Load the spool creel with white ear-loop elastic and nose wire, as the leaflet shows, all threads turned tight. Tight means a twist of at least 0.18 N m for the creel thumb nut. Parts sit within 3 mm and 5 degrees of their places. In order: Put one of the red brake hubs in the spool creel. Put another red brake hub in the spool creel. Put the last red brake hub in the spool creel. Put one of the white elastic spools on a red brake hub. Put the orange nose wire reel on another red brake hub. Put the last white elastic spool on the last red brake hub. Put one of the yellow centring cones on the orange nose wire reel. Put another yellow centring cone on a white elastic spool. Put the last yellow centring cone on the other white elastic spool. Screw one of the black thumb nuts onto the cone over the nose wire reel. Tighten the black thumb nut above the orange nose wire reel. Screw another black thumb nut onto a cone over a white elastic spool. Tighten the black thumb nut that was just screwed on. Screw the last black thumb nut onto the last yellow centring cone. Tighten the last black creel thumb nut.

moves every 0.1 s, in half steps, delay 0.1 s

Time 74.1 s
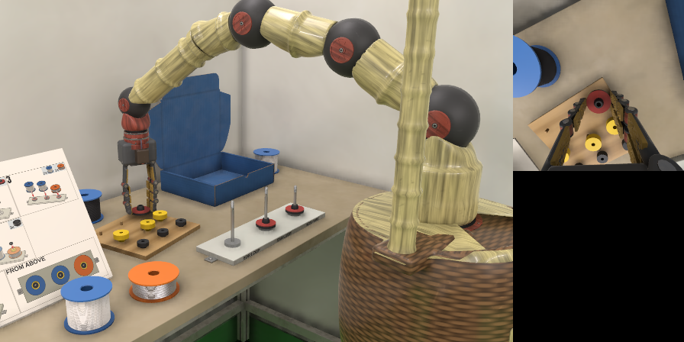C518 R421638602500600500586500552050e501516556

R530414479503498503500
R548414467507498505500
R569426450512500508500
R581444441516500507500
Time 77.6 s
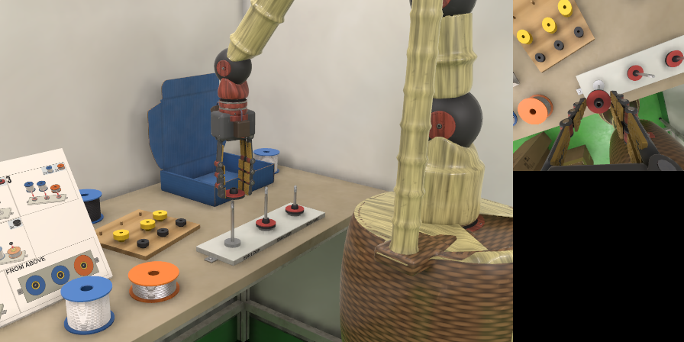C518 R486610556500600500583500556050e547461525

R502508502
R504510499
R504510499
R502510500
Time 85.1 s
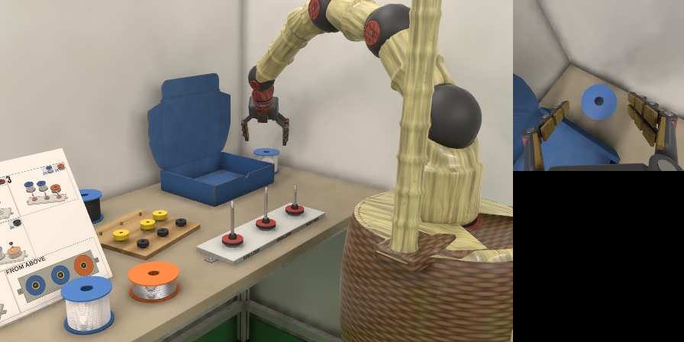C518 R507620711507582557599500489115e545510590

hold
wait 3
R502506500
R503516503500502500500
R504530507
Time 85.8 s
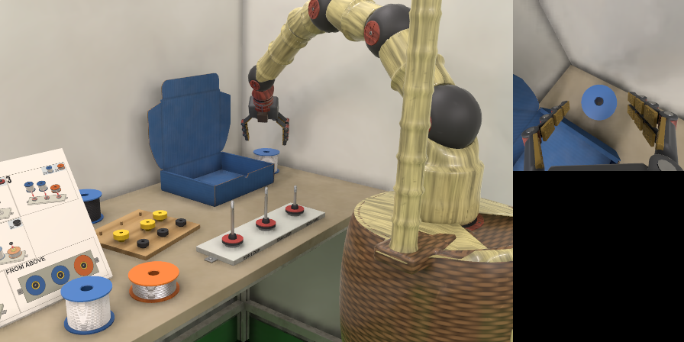C518 R507620712507582557599500489115e545510591

R503536512
R502536510
R502530508
R501522506
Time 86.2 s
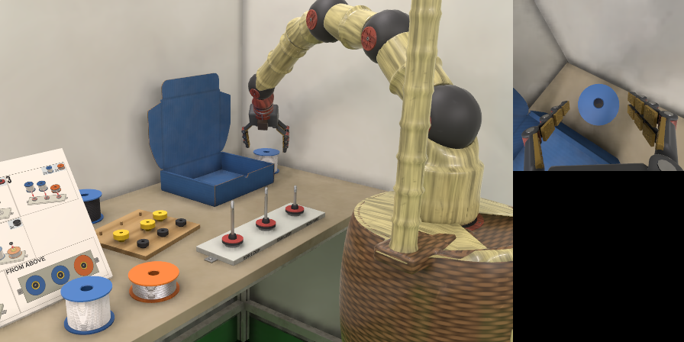C518 R508627714507582556599500488115e544516594

R503518503
R500508502
hold
hold
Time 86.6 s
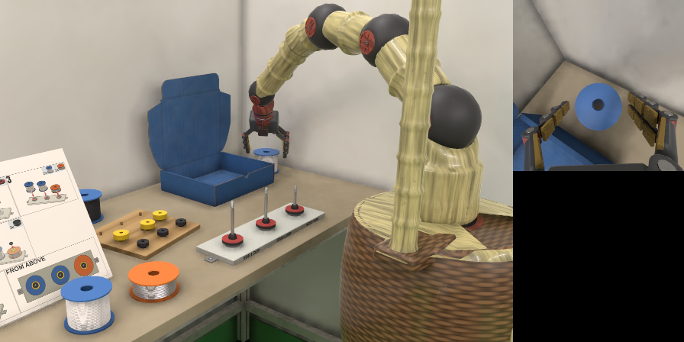C518 R508632716507582556599500488115e544520595

R501494496502500500463
R501496496
R501496496500500500500
hold
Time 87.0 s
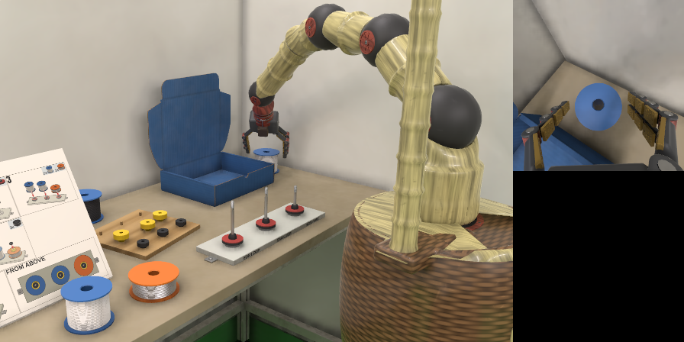C518 R508632716507582557599500488115e544520595

hold
hold
hold
hold
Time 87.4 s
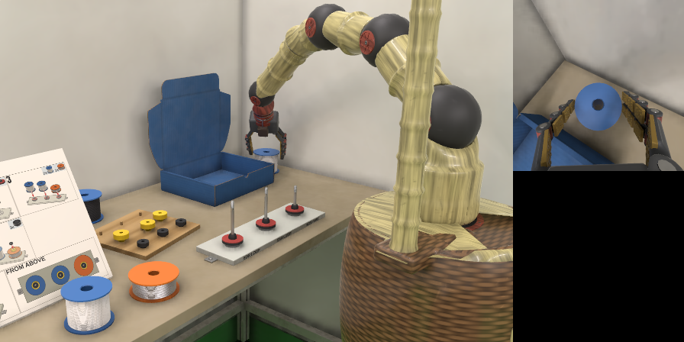C518 R508632716507582557599500488091e544520595

hold
hold
hold
hold
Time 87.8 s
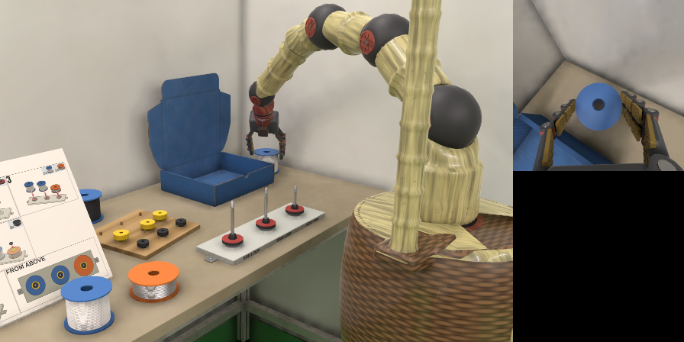C518 R508632716507582557599500488090e544520595

R500482498
R500466498
R499438496
R500416490
R496400474
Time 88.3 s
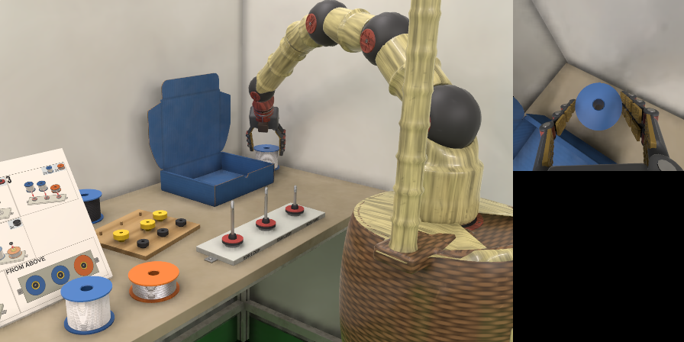C518 R508627716507582557599500488090e545517594

R493402450500498500500
R489424421500496500500
R486448399500494500500
R485472385498492498500
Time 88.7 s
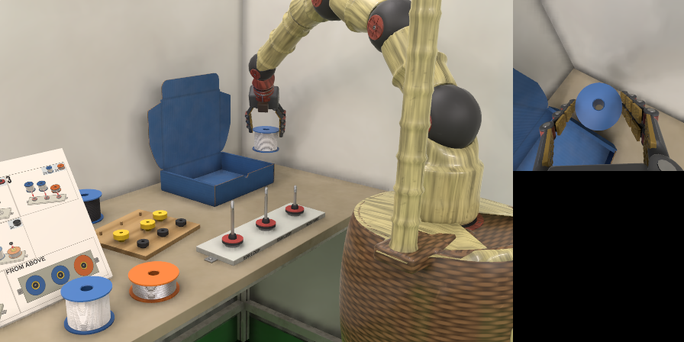C518 R507609707506582558599501490090e547500585

R483480383498492498500
R483484383498492498500
R483486383498492500500
R485486383498490500500
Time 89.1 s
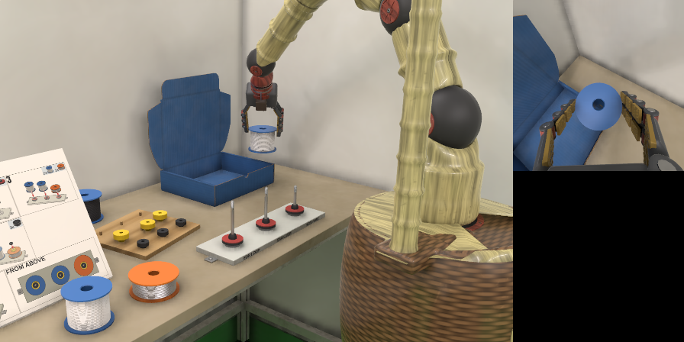C518 R504604684503582558600500495090e548486571

R485486383498490500500
R485486383498490498500
R485486383498490498500
R483486383498488500500
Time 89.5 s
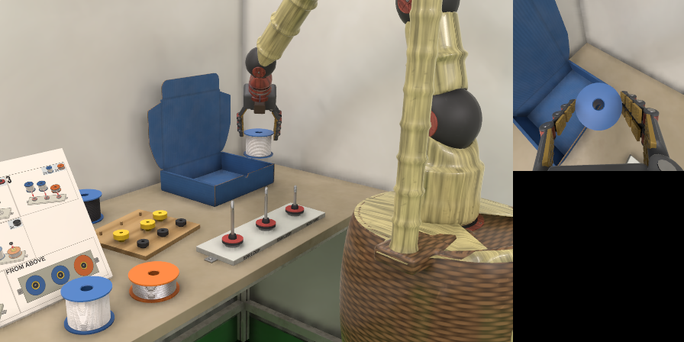C518 R500602661498582558600500502090e550477556

R483486383498486500500
R485486383498486500500
R485486385498486498500
R485488385498486498500
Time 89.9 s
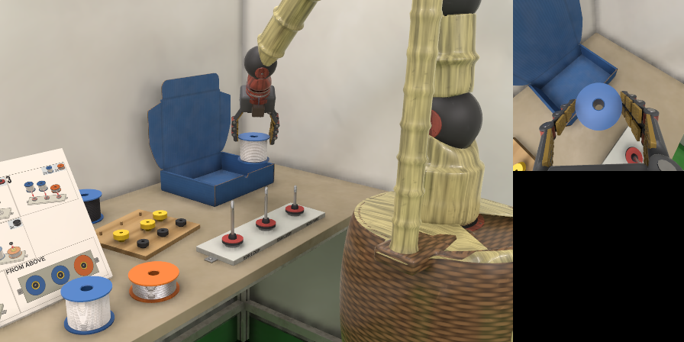C518 R497599637493582557599500511090e554470541

R485488385498484500500
R485488385498482500500
R485486385498482500500
R485486385498480500500
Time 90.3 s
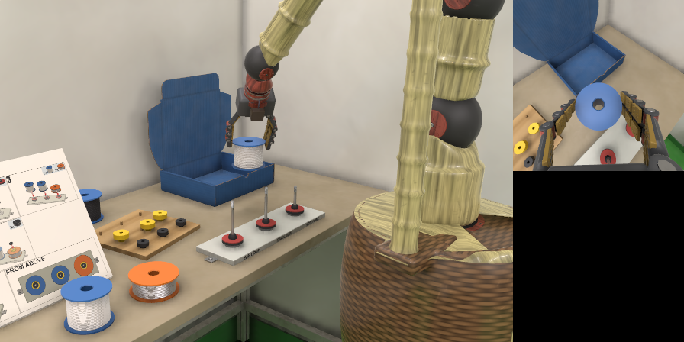C518 R494597613487582556598500522090e560466528

R485488385498480500500
R485490385498478498500
R485490385498478498500
R483494385498476500500
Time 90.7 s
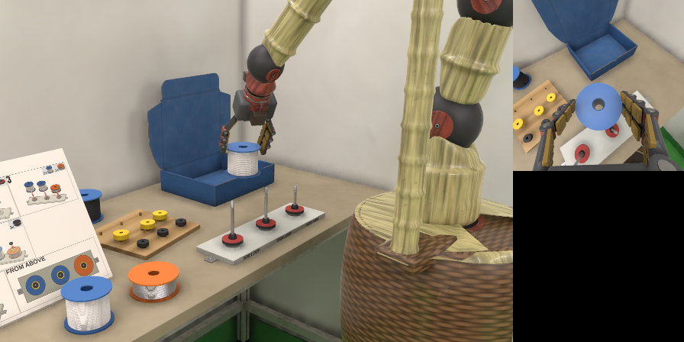C518 R490594590480582554594500535090e567462516

R484494387498476500500
R487496394498476500500
R488496408496478501500
R491504432496484501500
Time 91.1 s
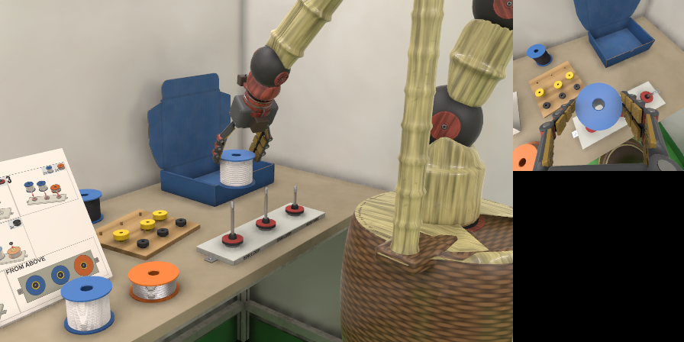C518 R487593567472582551587499550090e575461509

R493510457498488500500
R497514478
R500510490
hold
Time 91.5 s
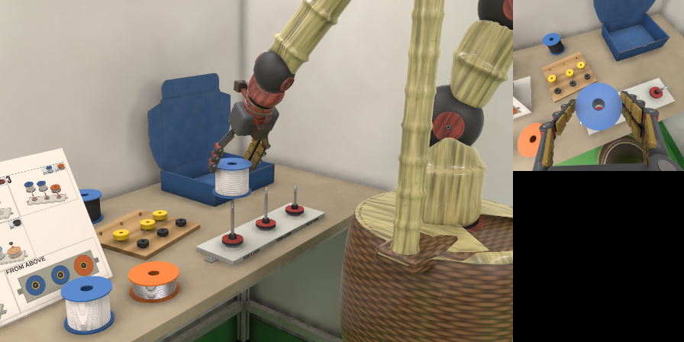C518 R486596557467582547582500557090e576461507

hold
hold
hold
hold
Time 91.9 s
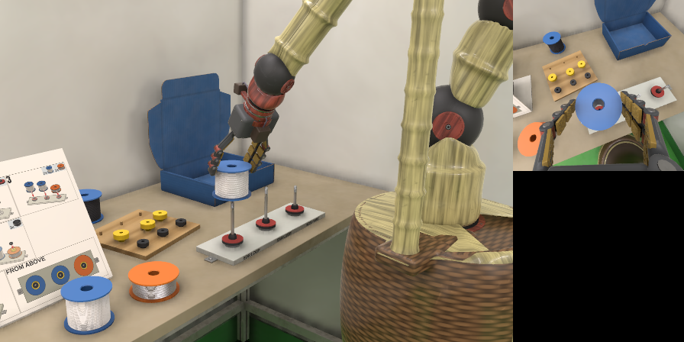C518 R486596556467582547582500557090e576461507

R505498503
hold
R505496503
hold
hold
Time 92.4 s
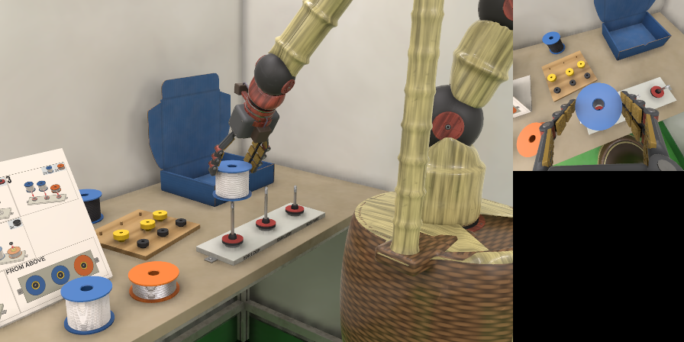C518 R486597557467582547582500557090e576462507

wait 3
R502508498
R499520496
R499540496
R500550498
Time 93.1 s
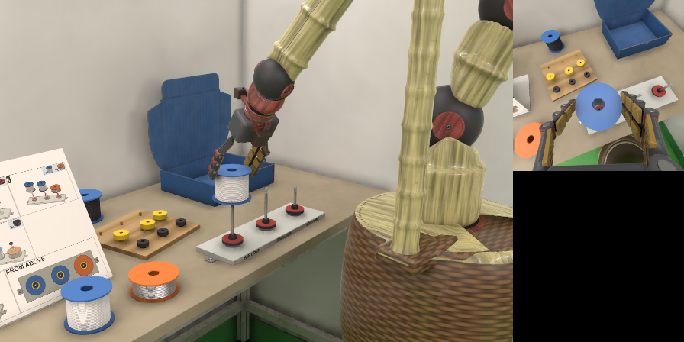C518 R485600557468582547582500557090e574463507

R504560499
R504562499
R506562499
R505558497
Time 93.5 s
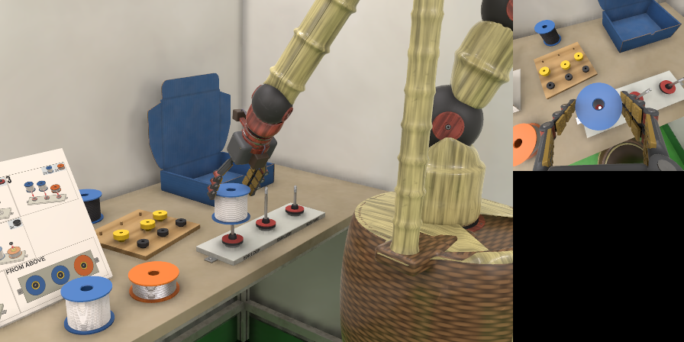C518 R485613557468582547582500557090e569471509

R503544497
R504530499
R504518499
R504512499
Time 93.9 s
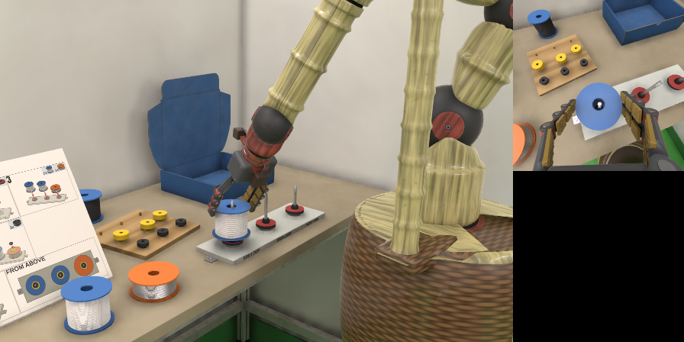C518 R485622557467582547582500557090e566478509

R504510499
R502508500
R502506500
R502500500500500500518
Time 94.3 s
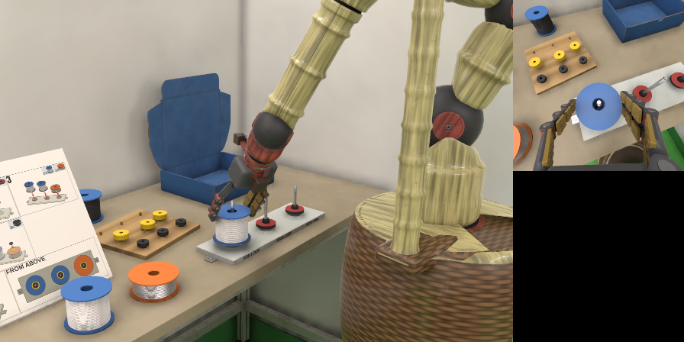C518 R485625556467582547582500557090e565481510

hold
hold
hold
hold
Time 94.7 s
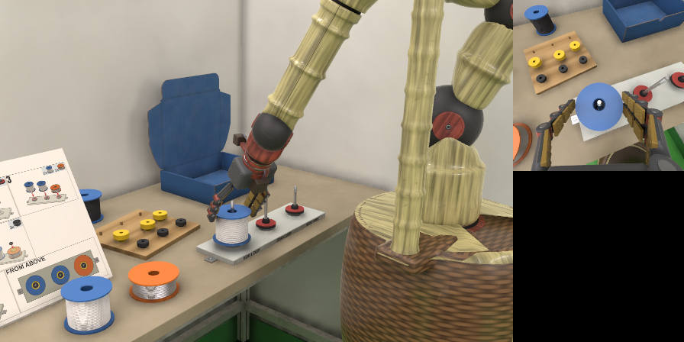C518 R485625556468582547582500557100e564481510

hold
R502496500
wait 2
R502484500
R502470500e518488496
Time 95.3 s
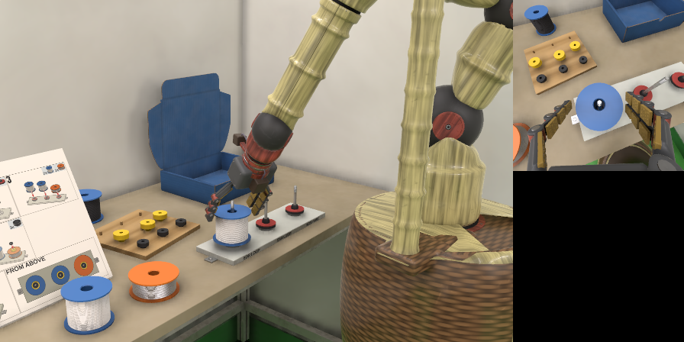C518 R485625556468582547582500557108e564481510

R499448496500498500500
R495436487500496500500
R478430464500490500500
R461444441500482500516
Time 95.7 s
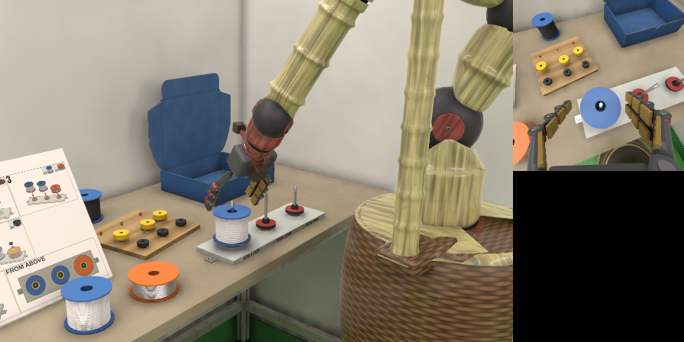C518 R485616555467582546581500558108e569476508

R447468424500476500500
R442494414500476500500
R442516412500476500500
R442526412500476500500
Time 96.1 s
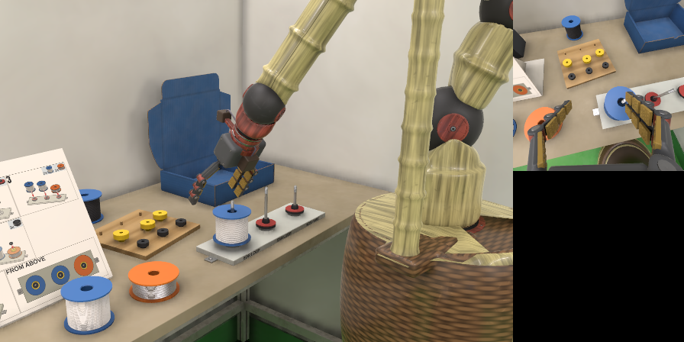C518 R475609541461582542572500569109e568471506

R444530414498476502500
R444530414498476502500
R446532413498476502500
R445530416498478500500
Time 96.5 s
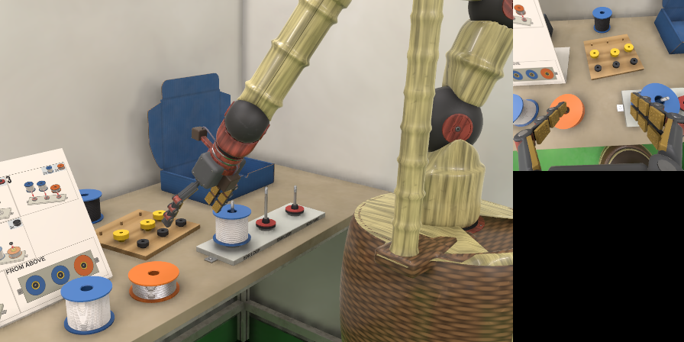C518 R463615524455582536561499579124e559476502

R453532426498482500500
R460530439498484500500
R477528460
R489526480498494502500
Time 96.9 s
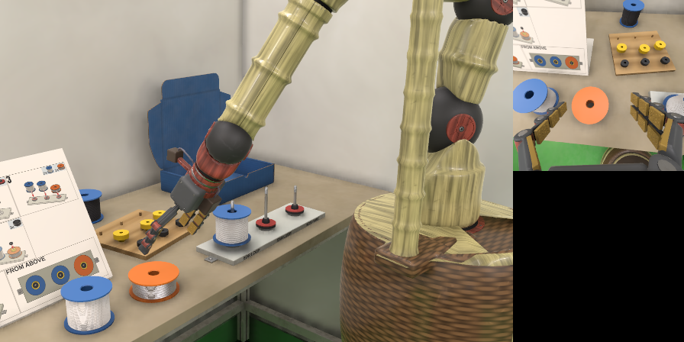C518 R453622508451582530550499586124e550482497

R499520494
R502512498
hold
R502500500
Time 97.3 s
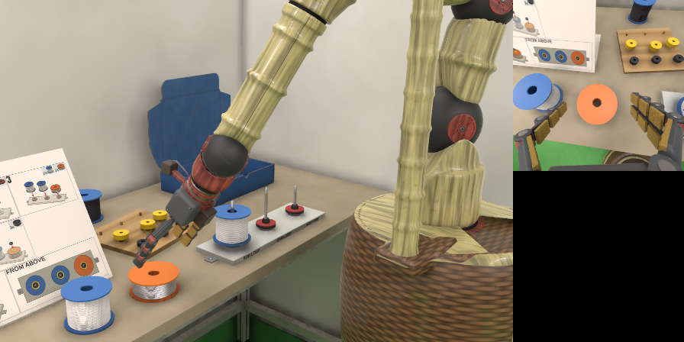C518 R451627506450582528548500588124e548486497

hold
hold
R504496499
hold
hold
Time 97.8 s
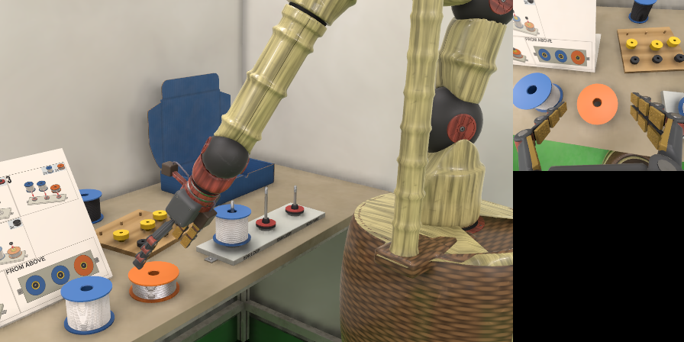C518 R451627506450582528548500588124e548486497

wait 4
R500506500
R496516501
R492530502500502500500
R488538503
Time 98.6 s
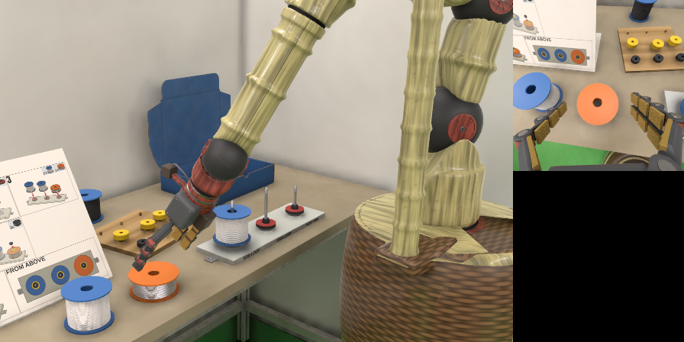C518 R451629506450582528548500588124e547488496

R491538504500502500500
R493530506
R497524505
R498520502
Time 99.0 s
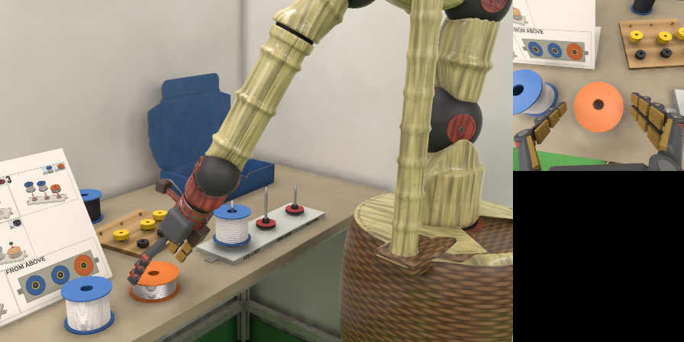C518 R448637506451582529549500587124e542494496

R500510502
R500500500
hold
R504498499500500500467
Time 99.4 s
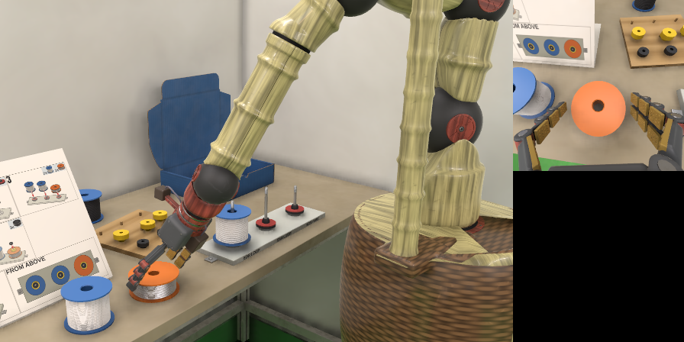C518 R447640507450582528549500587124e541497496

hold
hold
hold
hold
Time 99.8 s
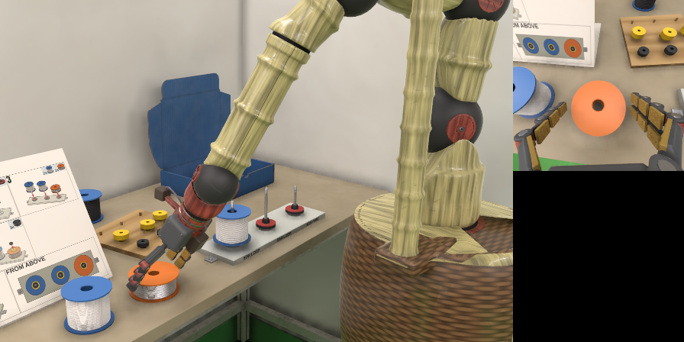C518 R447640507450582528549500587122e540497496

hold
hold
hold
hold
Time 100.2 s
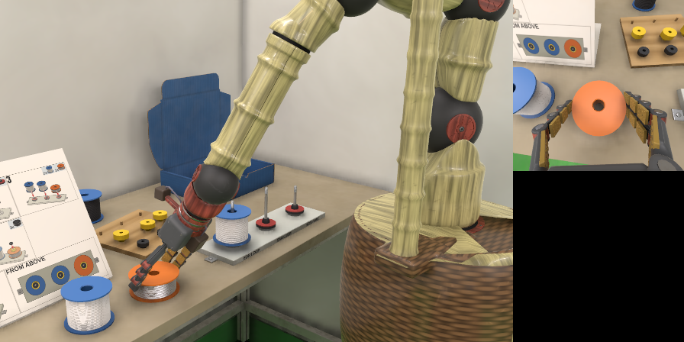C518 R447640507450582528549500587102e541497496

hold
hold
hold
R502484502
R505468503
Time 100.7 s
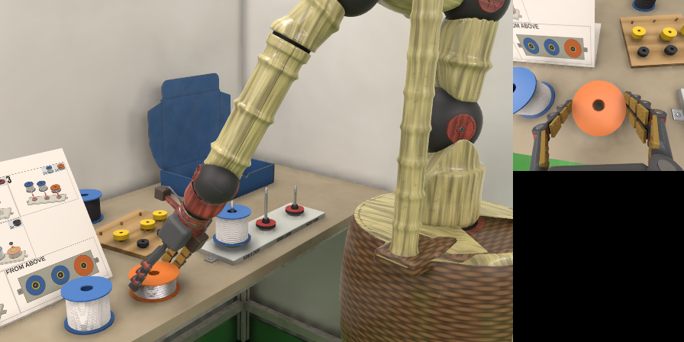C518 R448640507450582528549500587102e541497496

R506442509500502502500
R514422517500504502500
R528414535500508500500
R541414555500512500500
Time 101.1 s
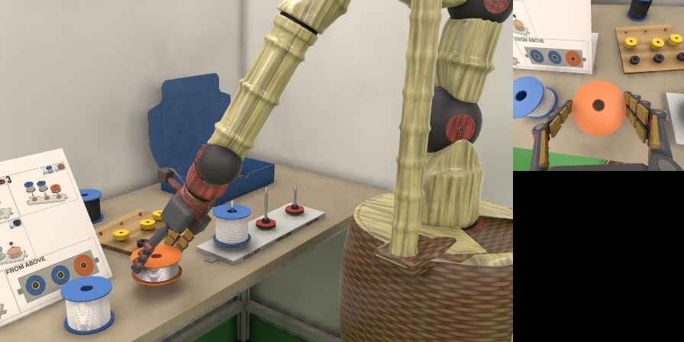C518 R449629509450582529550500586102e545490497

R550422569500516500500
R554430578500520500500
R556434580502520500500
R556436580502522500500
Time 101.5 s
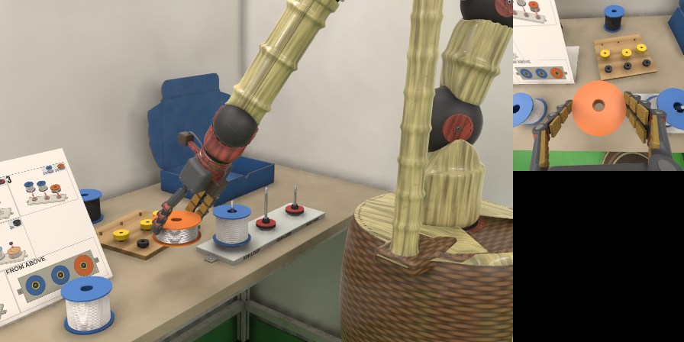C518 R459615524454582534560501580102e555477502

R559438581502522500500
R561444583500524498500e542466515
R564454586500524498500e542476513
R566460588502526500500
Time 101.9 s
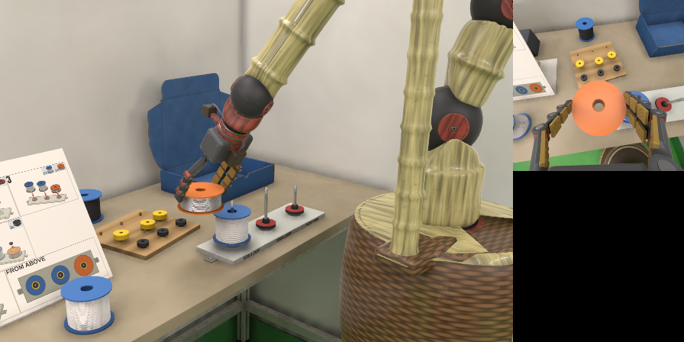C518 R470604540460582540571501570102e565469505

R571472589502528500500
R571478589502528500500
R573486591502528500500
R575492590502530500500
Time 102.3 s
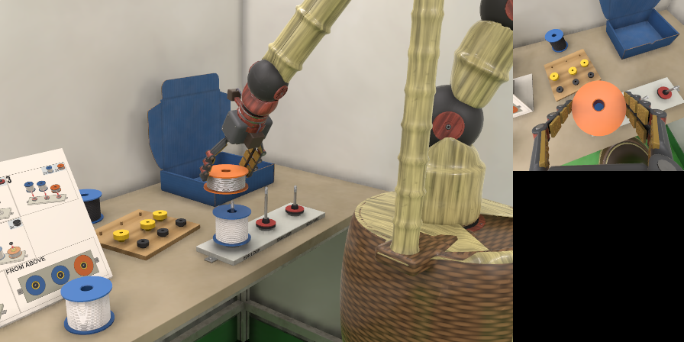C518 R484600559468583546582501557102e573465507

R574494588502530500500
R576494588502530500500
R578494587502530500500
R578492585502530500500
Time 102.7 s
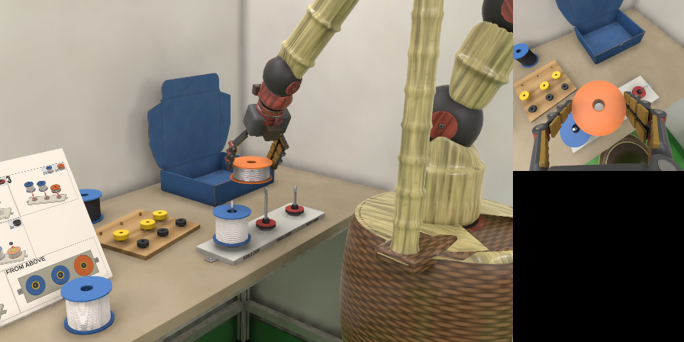C518 R498600577477583552592501539102e576465510

R578494585502530500500
R579496583502530500500
R579506583502530500500
R577516580502528500500
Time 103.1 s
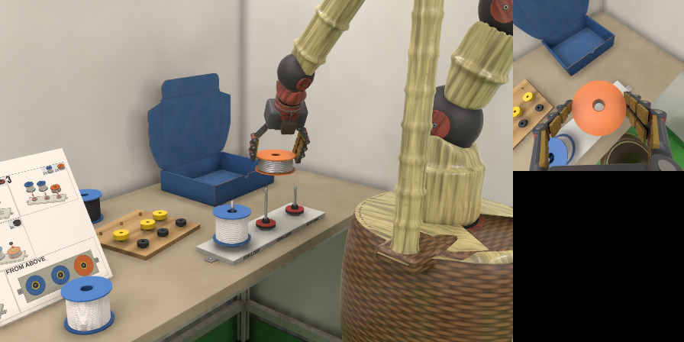C518 R513600594488583555598501520102e577464513

R566530568502522498500
R552536552502518498500
R533536532502512500500
R518530517
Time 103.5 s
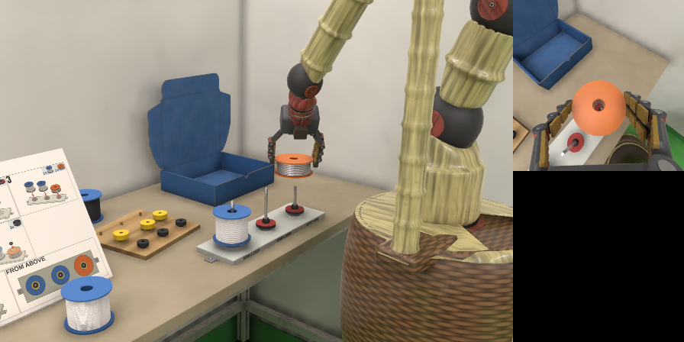C518 R525608607497583556600500506102e574468520

R507518505
R504510499500502500500
R502502500
hold
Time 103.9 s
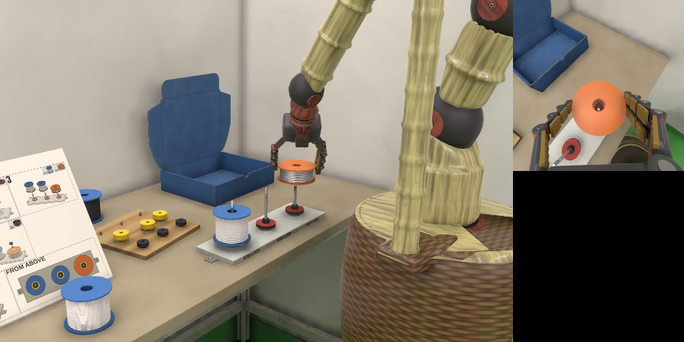C518 R526612608498583556600500504102e572472522

hold
hold
hold
hold
hold
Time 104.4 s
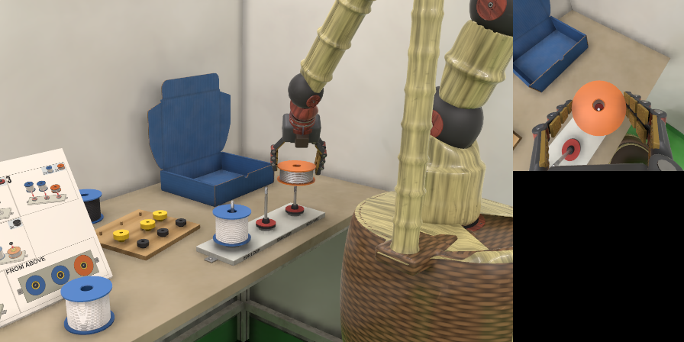C518 R526612609498583556600500504102e572473522

R503506497
R503520495
R503538495
R501548496
R503556495
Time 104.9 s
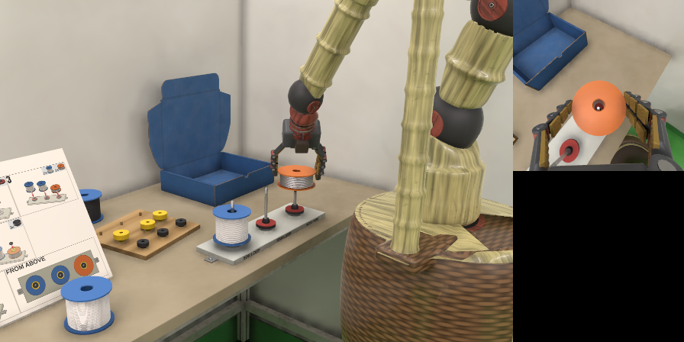C518 R526617608498583556600500504102e571476523

R503554497
R504540499
R503526497
R502514498
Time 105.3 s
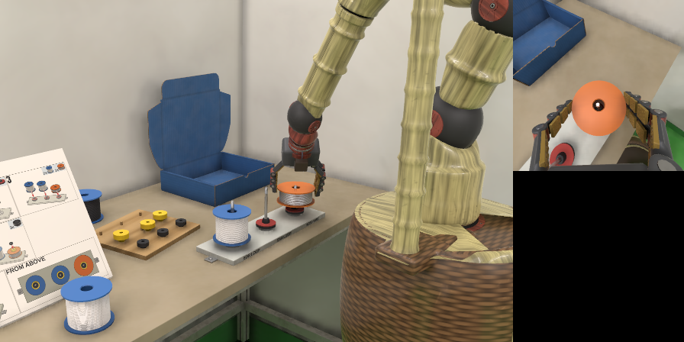C518 R527628608498583556600500504102e568485526

R502510498
R502508500
R504510499
hold
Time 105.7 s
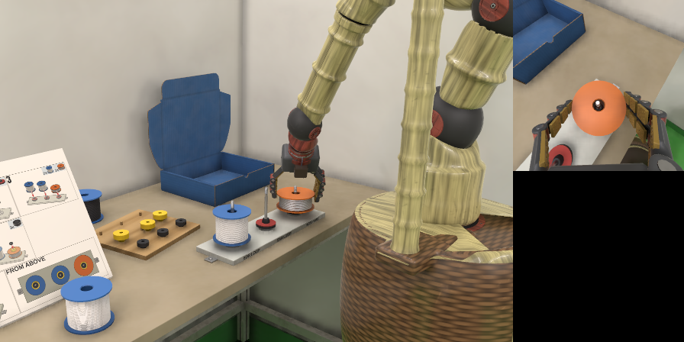C518 R526632608498583556600500504102e568487527

R504500499500500500518
hold
hold
hold
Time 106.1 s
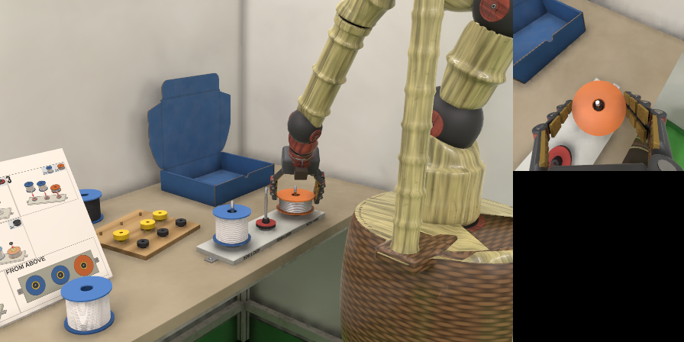C518 R526633608498583556600500504102e568489527

hold
hold
hold
hold
